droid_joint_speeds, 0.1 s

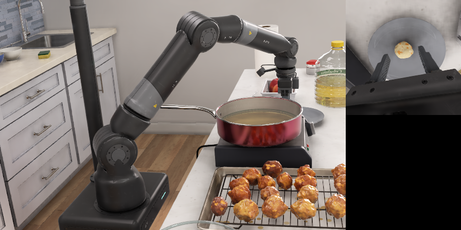R joints -31 38 22 78 -15 67 55, 519 469 48, 0 0 -100, 0 100 0, 66. Camera 641 -1303 670, -28 90 -33, 96 26 -9

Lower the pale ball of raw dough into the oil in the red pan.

[-0.01, 0.06, -0.02, 0.05, -0.02, -0.11, 0.01, 0.40]
